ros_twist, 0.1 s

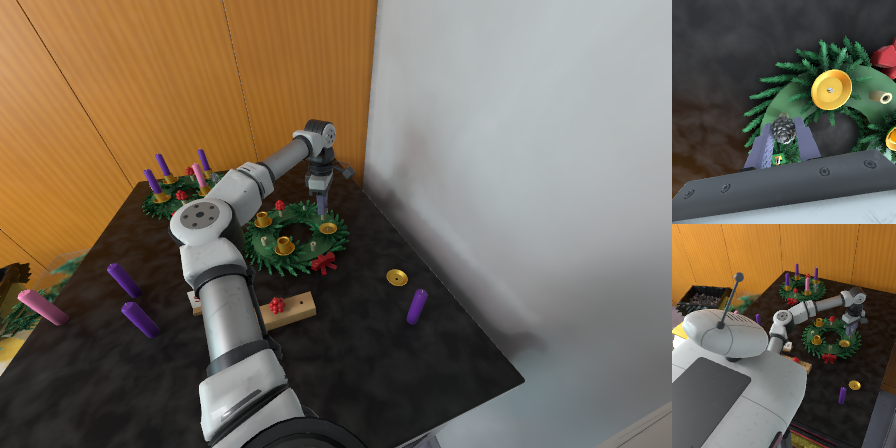R 834 -175 65, -1 0 -100, -88 47 1, 29. Base. Head -18 38. Camera 252 -27 470, 75 -25 -62, -31 -95 0

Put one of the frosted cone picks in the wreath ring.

twist: {linear: {x: 0.000, y: 0.000, z: 0.000}, angular: {x: 0.00, y: 0.00, z: 0.00}}
gripper: {position: 0.041}
cmd_vel: {linear: {x: 0.000, y: 0.000}, angular: {z: 0.00}}
head: {pan: 0.00, tilt: 0.00}
